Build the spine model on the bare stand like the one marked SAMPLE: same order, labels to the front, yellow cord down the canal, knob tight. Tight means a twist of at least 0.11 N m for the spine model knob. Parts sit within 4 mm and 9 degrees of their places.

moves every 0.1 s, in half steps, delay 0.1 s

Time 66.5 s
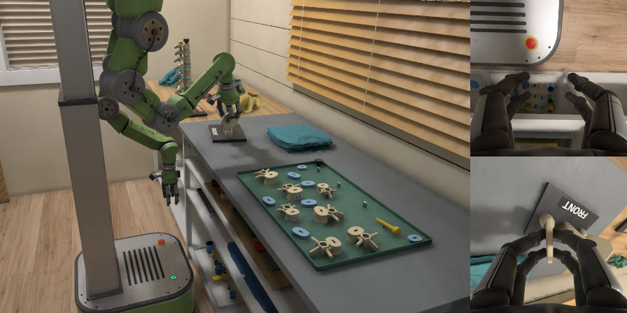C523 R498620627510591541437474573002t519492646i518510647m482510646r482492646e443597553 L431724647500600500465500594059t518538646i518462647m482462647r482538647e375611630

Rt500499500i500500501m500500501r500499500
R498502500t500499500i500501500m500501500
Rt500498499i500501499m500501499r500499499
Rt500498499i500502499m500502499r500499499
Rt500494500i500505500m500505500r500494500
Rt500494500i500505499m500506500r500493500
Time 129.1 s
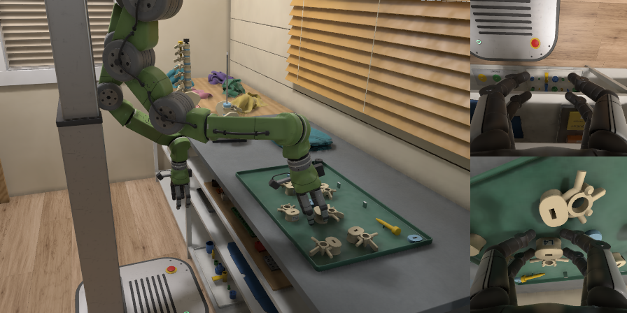C523 R556639478532595504489500599039t518472646i518527646m482531646r482468646e462577496 L449700600500600500465500594059t518538646i518462647m482462647r482538647e394587583

Rt500519493i500473489m500467487r500534487
R498498499t500490503i500515504m500498500r500502500
R498490499i500525509
R499478502m500498501
R503462514r500504500
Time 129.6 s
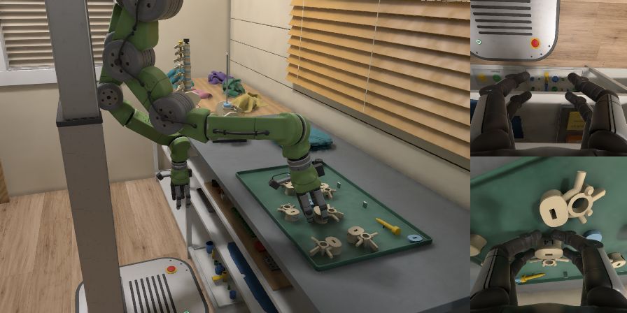C523 R556638478532595504489500599036t518473646i518525646m482532647r482469647e462576496 L449700600500600500465500594059t518538646i518462647m482462646r482538647e394587583

R507452529499498502500m500495500r500505500
R515448555498498504500
R519450580499496506500m500494499r500506499
R518454604499496508500m500494499
R514456617497496507500m500493499r500507499
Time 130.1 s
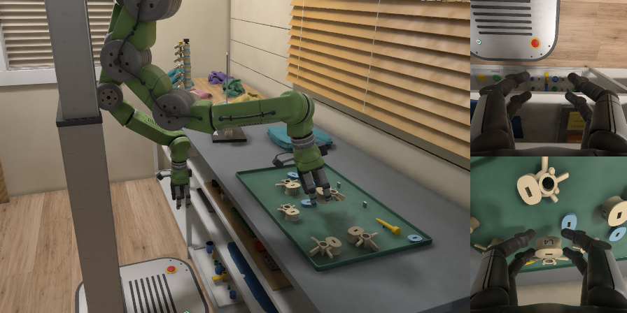C523 R560626492529596504487500599040t518472646i518528646m482531647r482469647e466573497 L449700600500600500465500594059t518538646i518462647m482462647r482538647e394587583

R505454624497496507500r500507499
R498452624498496505500m500492498r500508499e527476523 Le500502500
R488448622498496505500
R480444620498496504500m500491498
R476440616499498502500r500509498
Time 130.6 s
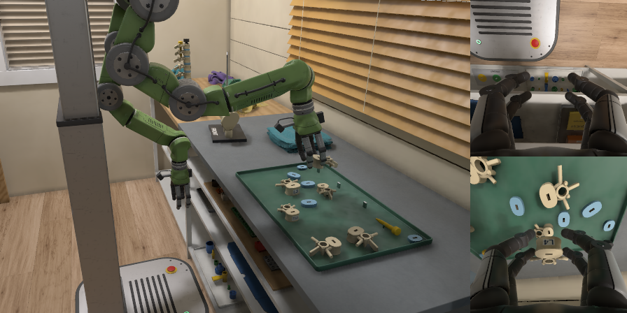C523 R559614524524597500484504599040t518472646i518528646m482531647r482469647e472568504 L449700600500600500465500594059t518538646i518462647m482462647r482538647e394587583

R473438612499498502500m500491498r500510498
R465436609497498501500
R461434610m500490498r500510498
R457432608r500511497
R456432605500500500500
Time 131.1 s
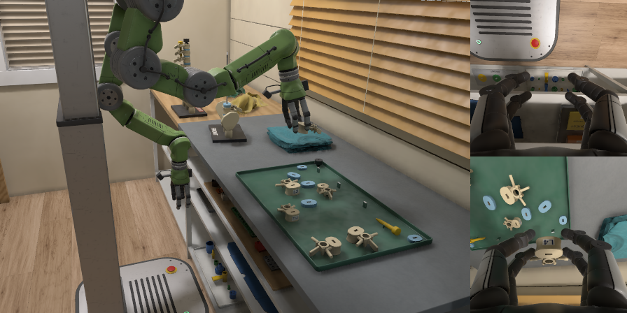C523 R549596557524597498483506598040t518472646i518528646m482531647r482469647e476560515 L449700600500600500465500594059t518538646i518462647m482462646r482538647e394587583

R453432604499500497500m500489497r500512497e508452552 Le500502500
R451432603
R447430601501498498500m500488497
R446430599503498497500r500512497
R442432597503500497500m500487497r500513497
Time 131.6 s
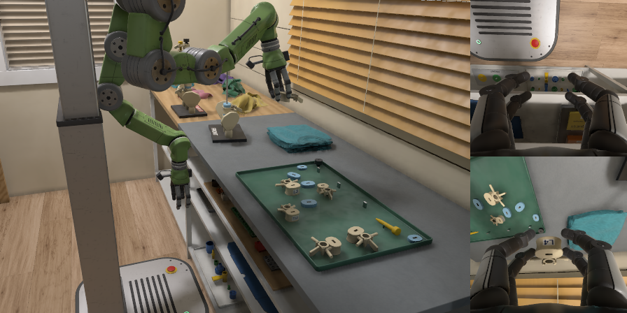C523 R536578585526596498483507598040t518472646i518528646m482531647r482470647e477548530 L449700600500600500465500594059t518538646i518462647m482462647r482538647e393587583

R440434598503502497500
R438436597503500497500
R434436596503500497500m500486497r500514497
R432436595504500495500e481434559 Le499500502
R431438594506500496500e475436561
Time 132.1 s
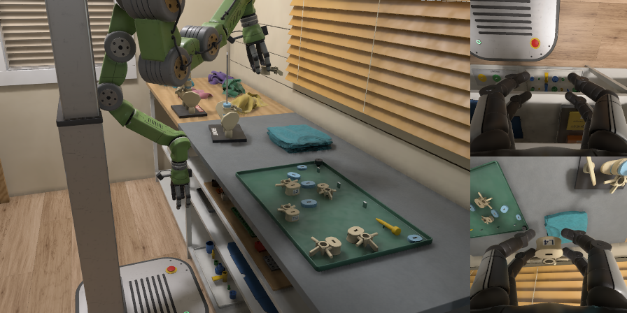C523 R520561611529596499484506599040t518472646i518528646m482531647r482470647e474533547 L449700600500600500465500594059t518538646i518462647m482462647r482538647e393587583

R432442586m500485496e478444560 Le502500501
R435448579505500498500r500515496e476454559
R444456567505500498500m500484496e478462551
R451464557505500498500r500516496e480466541 Le502500501
R458472545505500498500
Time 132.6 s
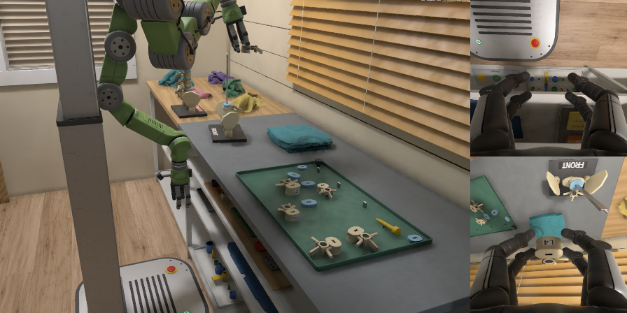C523 R504548632531595501485504599040t518472646i518528646m482530647r482470647e468519562 L449700600500600500465500594059t518538646i518462647m482462647r482538647e394587583

R464476537m500484496
R466478533504500500500m500483496
R466478533r500517496
R466478533504498500500
R469482532m500482496
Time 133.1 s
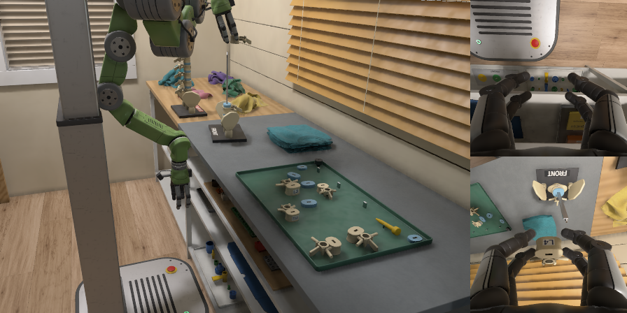C523 R495543641532595503485502599040t518472646i518528646m482530647r482470647e464513569 L449700600500600500465500594059t518538646i518462647m482462646r482538647e394587583

R473494527503500499500
R478504521r500518495
R484516511503500499500m500481496
R491522505r500519495
R496522500
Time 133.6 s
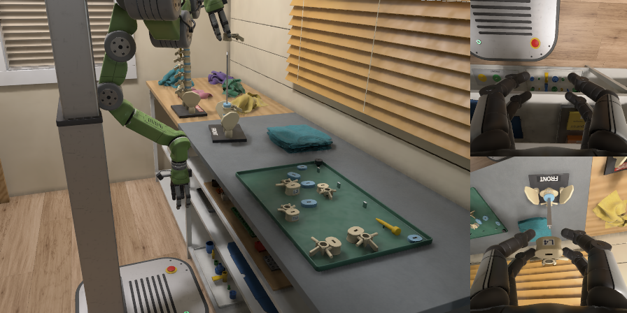C523 R490545648532594504485500599040t518472646i518528646m482530647r482470647e462514573 L449700600500600500465500594059t518538646i518462647m482462646r482538647e394587583

R499516497
R499510497m500480495
R499506497r500520495
hold
hold
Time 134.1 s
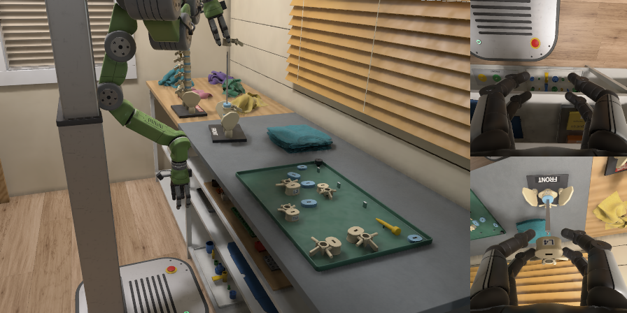C523 R490548648532595505485500599040t518472646i518528646m482530647r482470647e462516573 L449700600500600500465500594059t518538646i518462647m482462646r482538647e394587583

Rm500479494r500521495
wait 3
Rr500522494
Rm500478493
hold
hold
Rm500478493
R498498495r500523493
R499498493m500477493
R499498493
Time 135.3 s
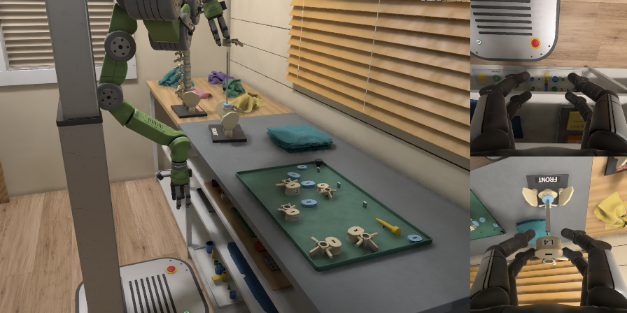C523 R490548647532594505485500599040t518472646i518528646m482530647r482470647e462517573 L449700600500600500465500594059t518538646i518462647m482462647r482538647e394587583

Rr500524493
hold
hold
R497508497502500495500m500476492
R497518497502500490500r500525492
R499526497502500490500
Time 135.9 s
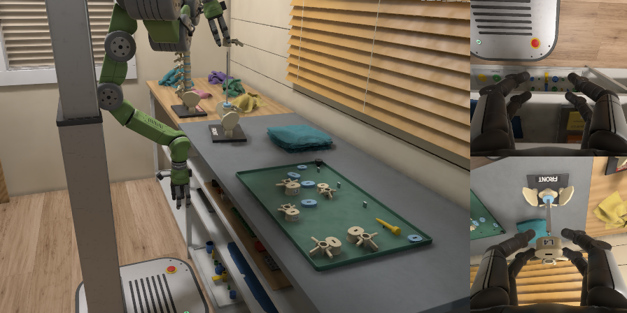C523 R490549647535594506485500599040t518472646i518528646m482530647r482470647e460520572 L449700600500600500465500594059t518538646i518462647m482462646r482538647e394587583

R499526497501500492500
R500522496
R498512495r500526492
Rm500475492
hold
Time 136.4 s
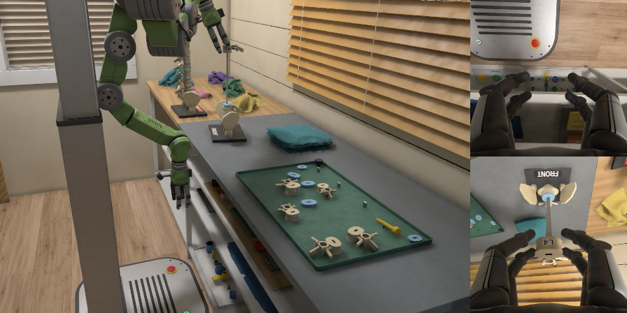C523 R490554647539592506485500599040t518472646i518528646m482530647r482470647e460524571 L449700600500600500465500594059t518538646i518462647m482462647r482538647e394587583

R499498497r500526491
Rr500527491
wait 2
R499504497m500474491
R499512497
R498530499r500528490
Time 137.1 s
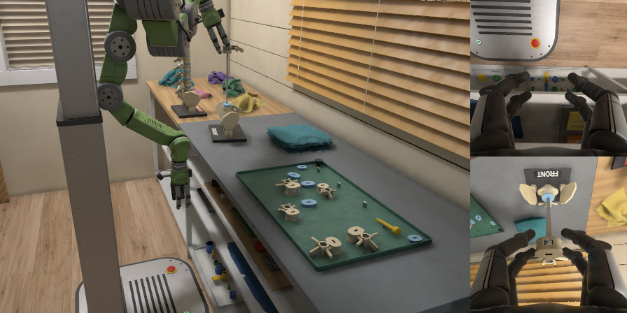C523 R490555647539592506485500599040t518472646i518528646m482530647r482470647e460525571 L449700600500600500465500594059t518538646i518462647m482462647r482538647e394587583

R496548498
R497568497
R497580497
R497586497m500473491r500528490
R497584497r500528490e498546490
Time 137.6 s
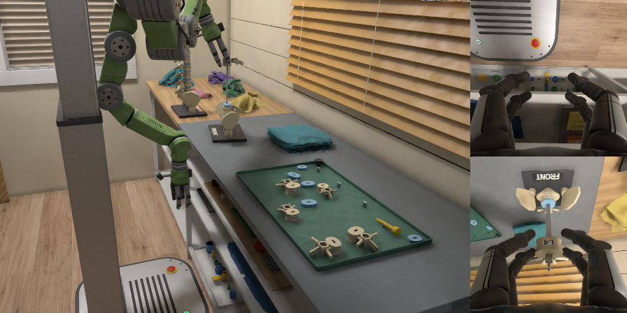C523 R490572647539592506485500599040t518472646i518528646m482530647r482470647e459537570 L449700600500600500465500594059t518538646i518462647m482462646r482538647e394587583

R497584497e498540488
R497586497r500529490
R497584497
R497582497m500472490
R497574497
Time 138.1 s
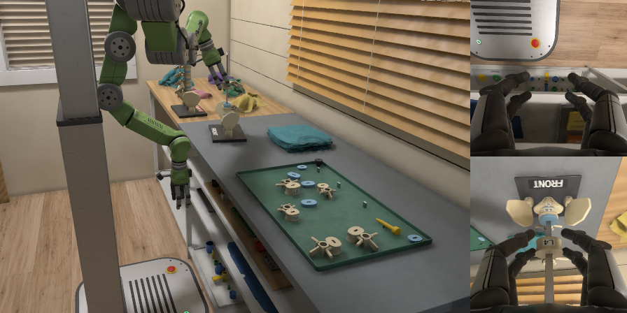C523 R490597647539592506485500599040t518472646i518528646m482530647r482470647e459548567 L449700600500600500465500594059t518538646i518462647m482462646r482538647e393587583

R496560498
R498538499
R496518498t500496500i500504500m500474491r500527490
R497506497t500491500i500509500m500480493r500521492
Rt500487500i500513500m500486494r500515494
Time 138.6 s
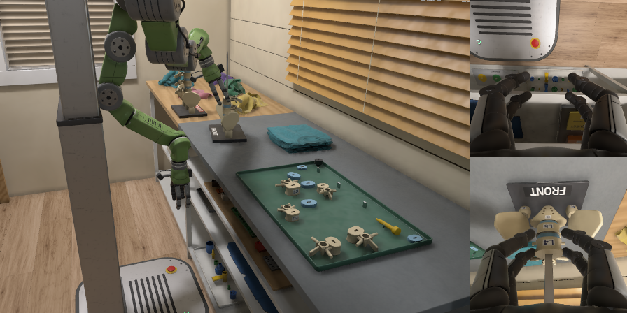C523 R490606647539592506485500599043t518470646i518529646m482530646r482470646e459551567 L449700600500600500465500594059t518538646i518462647m482462647r482538647e393587583

Rm500488495r500513495
Rt500495500m500489496r500511496
Rm500491497r500509497
Rm500493498r500507498
Rm500495499r500505499
Rm500497500r500503500
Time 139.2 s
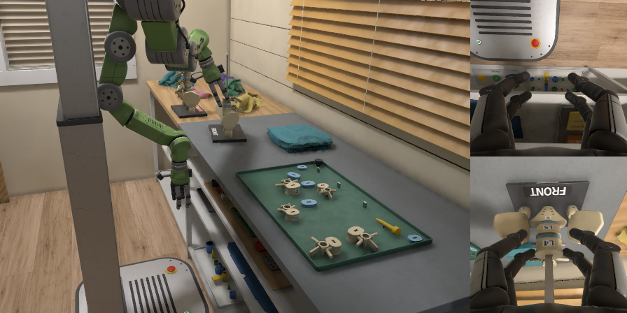C523 R490607647539592506485500599066t518459646i518541646m482532645r482469645e459551566 L449700600500600500465500594059t518538646i518462647m482462647r482538647e393587583

Rm500499500r500501500
Rm500500501r500500501
Rm500502501r500498501
Rm500503501r500496501
Rm500506500r500495500
Rm500507500r500493500
Rr500494500
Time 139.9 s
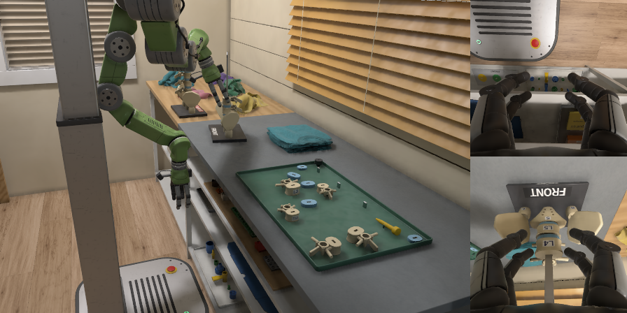C523 R490607647539592506485500599066t518459646i518541646m482537646r482463646e459551567 L449700600500600500465500594059t518538646i518462647m482462646r482538647e393587583

Rm500504500
hold
hold
R486494496
R473490492
R455486487
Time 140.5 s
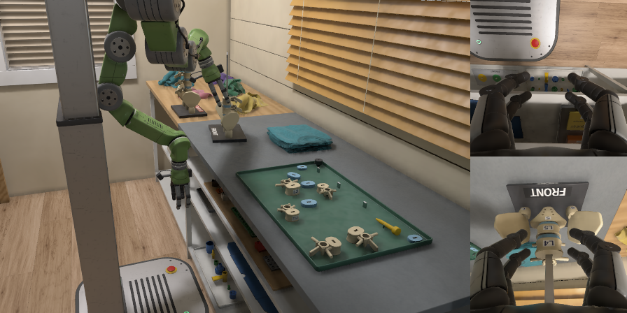C523 R488606647539592506485500599066t518459646i518541646m482541646r482460646e458552566 L449700600500600500465500594059t518538646i518462647m482462646r482538647e393587583

R444482478t500503500i500497500m500497500r500502500
R454478460500504500500t500504500i500494500m500494500r500506500
R476478439498510499500t500514498i500480497m500480497r500520497
R514482417499514497500t500503500i500496500m500496500r500504500
R547486398499516497500t500498501i500503501m500504501r500496501
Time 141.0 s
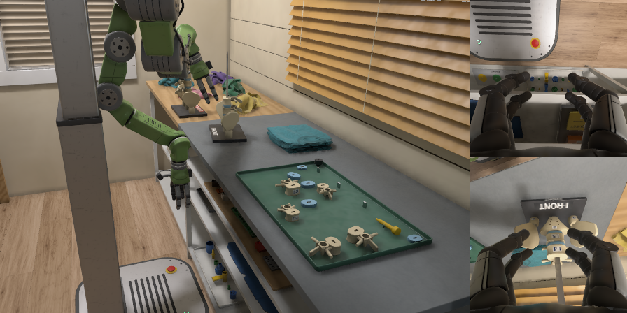C523 R478601637539592505489499599047t518468646i518530645m482530645r482470645e454559556 L449700600500600500465500594059t518538646i518462647m482462647r482538647e393587583

R567490387497520497500
R572492385497522497500t500496500
R572496385495524496500e521514426 Le498500499
R573498383495526496500i500501500
R573502383495530496500
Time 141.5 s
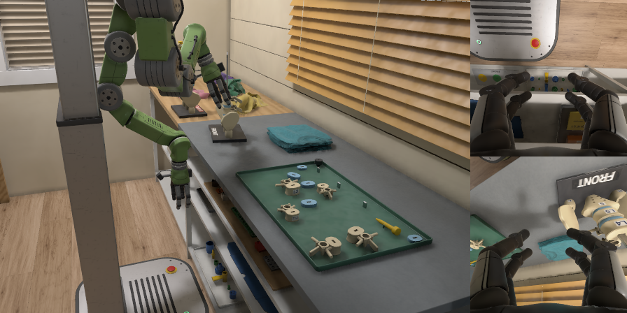C523 R496599608542591498507500600059t518462646i518537647m482538647r482462647e460566535 L449700600500600500465500594059t518538646i518462647m482462646r482538647e393588583

R573506383495532496500
R575512384495532496500
R578516386496534494500
R580522391496538494500
R581528394494540493500
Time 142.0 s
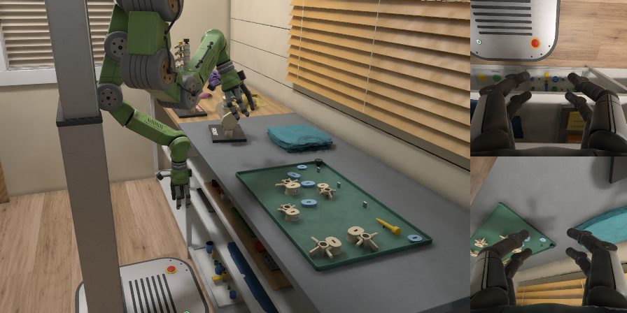C523 R518602575542589483538500593060t518462646i518537647m482538647r482462647e463571519 L449700600500600500465500594059t518538646i518462647m482462646r482538647e393588583

R584534397494542493500
R586538398493542495500e519512482
R587542401493544495500e524508489
R585544400494544493500
R583544399494542493500
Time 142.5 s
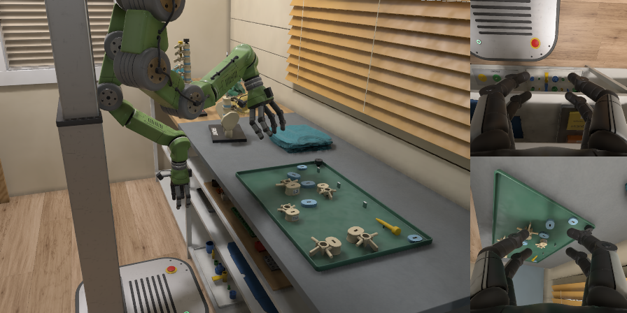C523 R538611552536587465567502574060t518462646i518537647m482538647r482462647e468575515 L449700600500600500465500594059t518538646i518462647m482462647r482538647e393588583

R578542397494542493500
R569540393496542494500
R558538388496540494500
R543534388493538495500
R530528391493534495500
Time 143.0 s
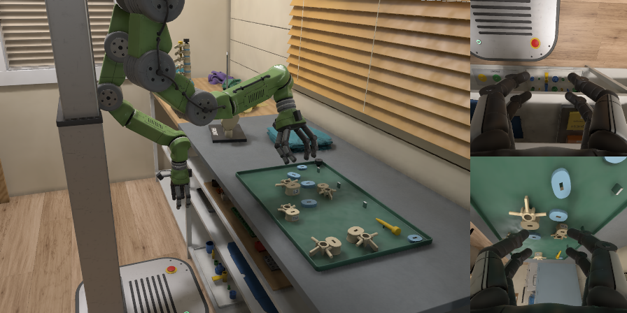C523 R556622523523584450590501544060t518462646i518537647m482538647r482462647e477578513 L449700600500600500465500594059t518538646i518462647m482462646r482538647e393588583

R518520403495530496500
R506516415497526497500
R498510429496520498500
R493510440496516498500
R491512455496512498500
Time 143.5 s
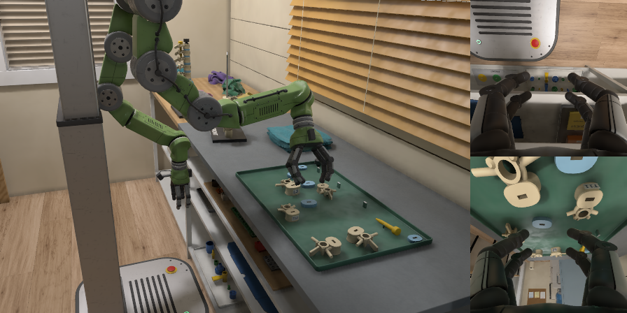C523 R558627501512582443598501522060t518462646i518537647m482538647r482462647e479579508 L449700600500600500465500594059t518538646i518462647m482462647r482538647e393588583

R493512466498510499500
R496510479498506499500
R499508488
R497506497
hold
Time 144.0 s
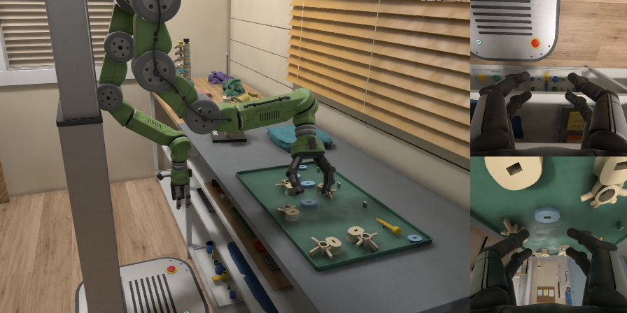C523 R557630494509581442599500516060t518462646i518537647m482538647r482462647e479580507 L449700600500600500465500594059t518538646i518462647m482462646r482538647e393588583

hold
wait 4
R499498502
hold
hold
hold
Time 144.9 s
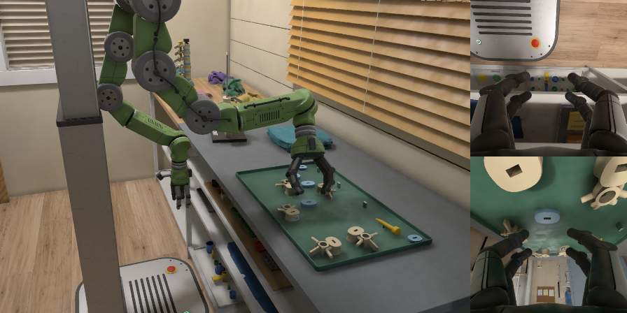C523 R557630495509581442599500516060t518462646i518537647m482538647r482462647e479580507 L449700600500600500465500594059t518538646i518462647m482462647r482538647e393588583

R498510499501502498500
R496520498501504498500
R496532498
R497538501502502501500t500503500i500497500m500497500r500503500
R499530502t500508500i500495500m500495500r500505500
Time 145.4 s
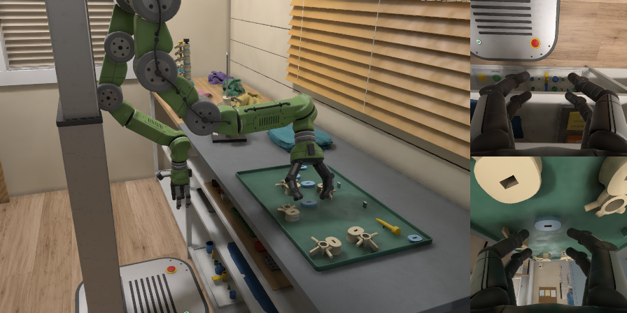C523 R557637495508581442599500514059t518462646i518537647m482538647r482463647e479581507 L449700600500600500465500594059t518538646i518462647m482462646r482538647e393588583

R498516499t500510500i500495500r500505500
R498506499t500505500i500495500m500495500r500505500
R496504498500500500500t500504500i500495500m500495500r500505500
Rm500495500r500505500
Ri500495500
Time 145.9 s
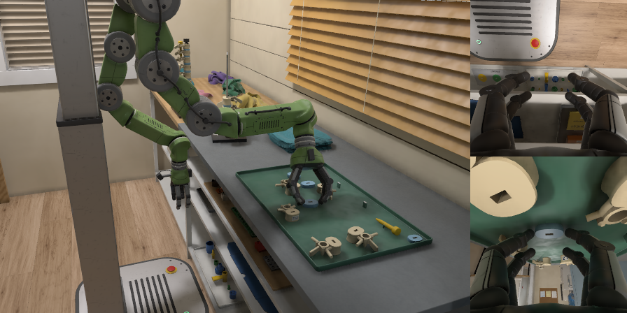C523 R557638495509581442599499513046t518471646i518533647m482530647r482470647e479582507 L449700600500600500465500594059t518538646i518462647m482462646r482538647e393588583

Rt500505499i500491498m500492498r500508498
Rt500517495i500475493m500477493r500524492
Rt500524491i500465487m500468487r500532486
R496494498t500519494i500474492m500480493r500520493
R497480501t500516496i500479495m500497500r500502500
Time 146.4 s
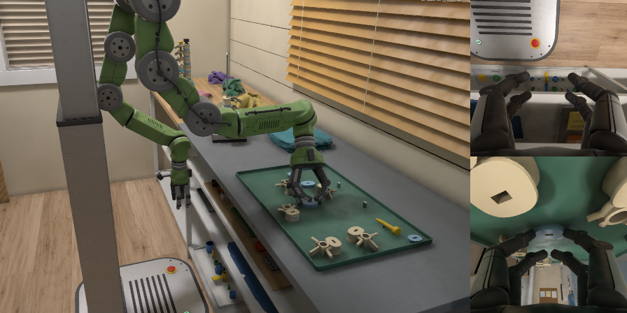C523 R557638495508581442599500513041t518473646i518530646m482506639r482495638e479582507 L449700600500600500465500594059t518538646i518462647m482462647r482538647e393588583

R495456511500494500500t500510498i500486497m500509504r500491505
R491438525500490500500t500503500i500496500m500517506r500482506
R487422545500482500500t500501500i500498500m500518505r500482505
R483414564500474500500r500487503e480476511 Le500498500
R478412584499468502500
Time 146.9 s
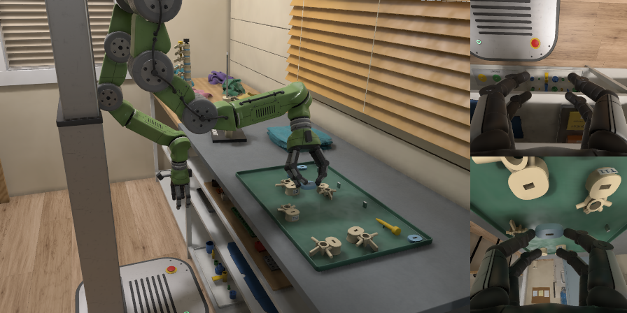C523 R554619506518581444596499529044t518472647i518532647m482525646r482475646e475579508 L449700600500600500465500594059t518538646i518462647m482462646r482538647e393588583

R477414597499462502500
R477416603499460502500
R479418604499462502500r500500501
R478420606499462502500t500503499i500496499m500499500r500501500
R479420609502462501500i500495499r500502500
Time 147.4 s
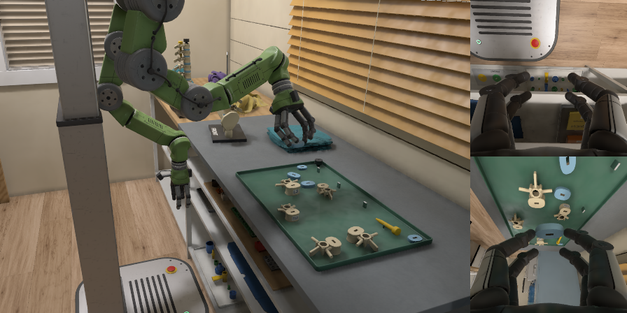C523 R550600531534581452581500558044t518472647i518532647m482526646r482474646e472571514 L449700600500600500465500594059t518538646i518462647m482462646r482538647e393587583

R476424610502464501500r500501500
R475426611500464500500i500496500
R473430612500464500500e504452545 Le500500500
R471434612499466502500m500501500
R466436612502466501500t500502500
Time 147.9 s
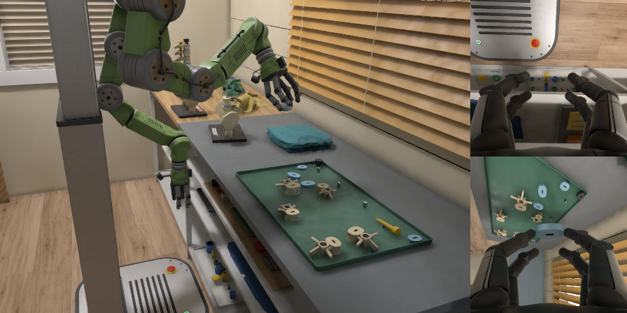C523 R543581561547581465558501581044t518472646i518532647m482525646r482475646e473560525 L449700600500600500465500594059t518538646i518462647m482462646r482538647e393587583

R464438613502468501500i500496499
R459440613502468501500
R457442612502468501500r500499500
R453446613503470499500
R449448611503470499500i500497500
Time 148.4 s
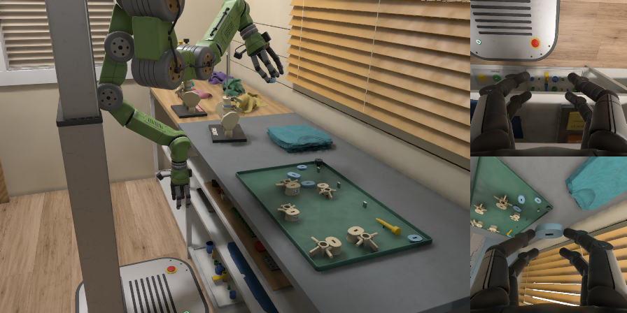C523 R533566592555581480533501594044t518472647i518531647m482526646r482475646e472549541 L449700600500600500465500594059t518538646i518462647m482462647r482538647e393587583

R445450611503470499500
R441452610502470501500
R436454607502472501500e477454562
R436456603503474499500e474456559
R438462593503476499500e474462554
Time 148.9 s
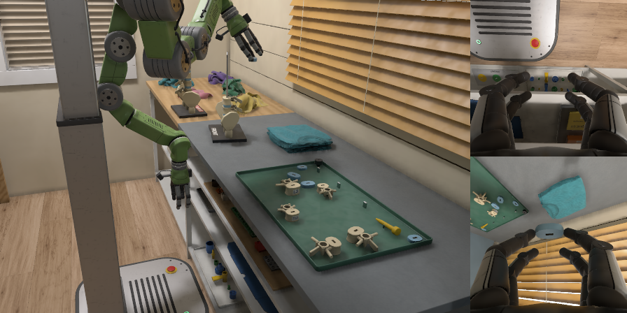C523 R517554622558581494509501600044t518472647i518532647m482526646r482474646e466537558 L449700600500600500465500594059t518538646i518462647m482462647r482538647e394587583

R442468582503478499500e475466548
R450474565503482499500e478470536
R458478551503486499500
R464482543502488501500
R465484539502488501500
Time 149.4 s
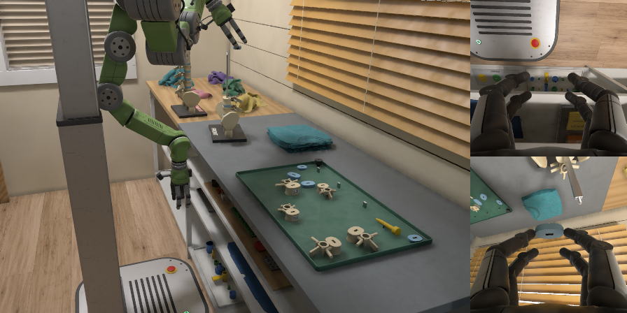C523 R504547640558581503494501600044t518472647i518532647m482526646r482474646e461529568 L449700600500600500465500594059t518538646i518462647m482462646r482538647e393587583

R469488537503490499500
R470490533503490499500
R475494526502492501500
R482500516502494501500
R491506507
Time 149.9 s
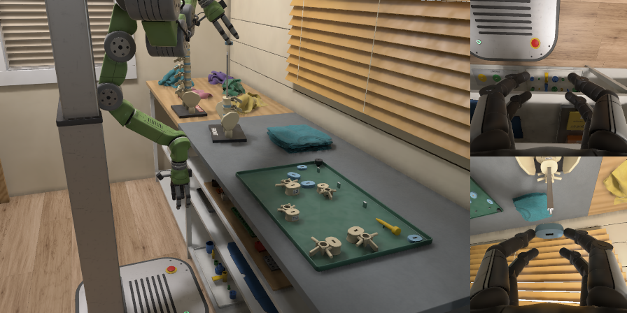C523 R498545648558581508486500599044t518472647i518532647m482526646r482474646e457525572 L449700600500600500465500594059t518538646i518462647m482462647r482538647e393587583

R496510500
R498510499
R499506497
hold
hold
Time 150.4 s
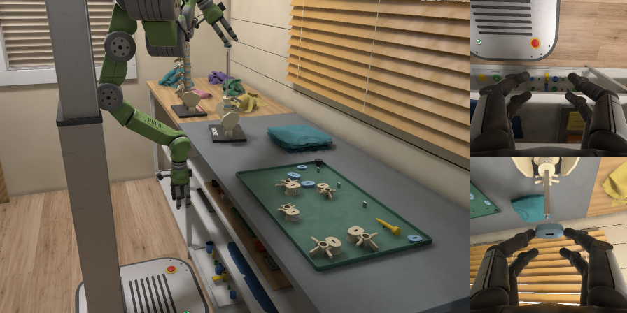C523 R497548649558581509486500599044t518472647i518532647m482526646r482474646e457527572 L449700600500600500465500594059t518538646i518462647m482462647r482538647e393587583

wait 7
R498498495
hold
hold
hold
R498506495
R497516492
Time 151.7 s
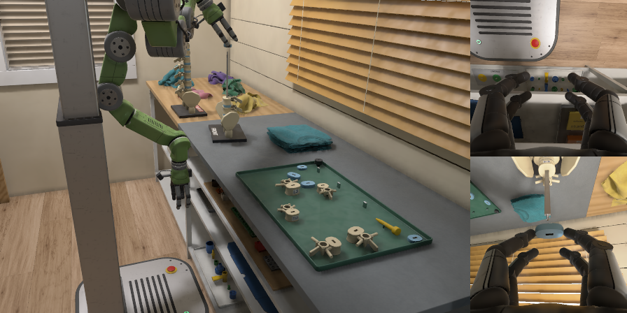C523 R497548648558581509486500599044t518472647i518532647m482526646r482474646e457527572 L449700600500600500465500594059t518538646i518462647m482462646r482538647e393587583

R497522492502500501500
R499522493502502501500
R500516496
R499508497
R497502497
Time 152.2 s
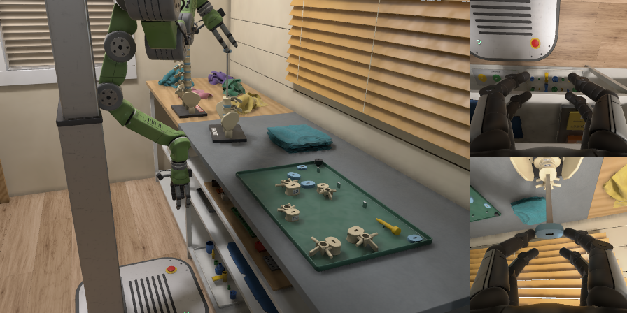C523 R497553648558581509487499599044t518472647i518532647m482526646r482474646e457531571 L449700600500600500465500594059t518538646i518462647m482462646r482538647e393587583

hold
hold
hold
hold
R499506497
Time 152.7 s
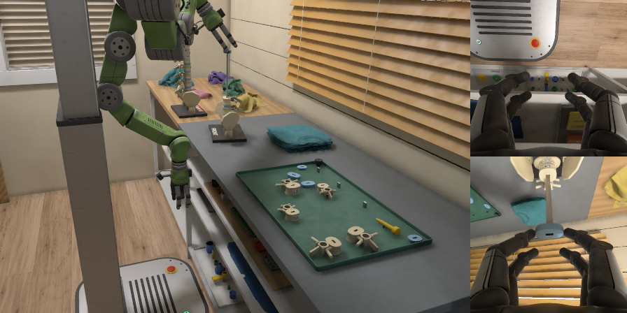C523 R497553648558581509487499599044t518472647i518532647m482526646r482474646e457532571 L449700600500600500465500594059t518538646i518462647m482462647r482538647e393587583

R499514497
R499534497
R499552497
R499572497
R499582497
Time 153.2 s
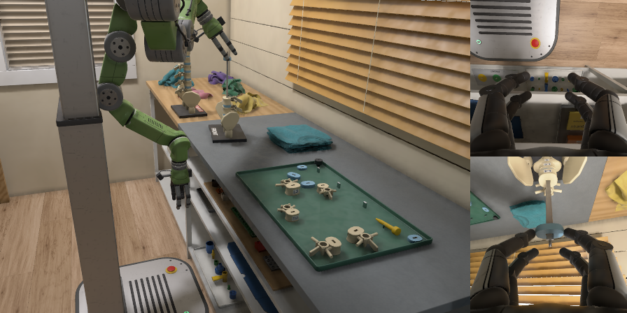C523 R497564648558581509487499599044t518472647i518532647m482526646r482474646e457538569 L449700600500600500465500594059t518538646i518462647m482462646r482538647e393587583

R500590496
R499588497
R499588497
R497586497
R497578497
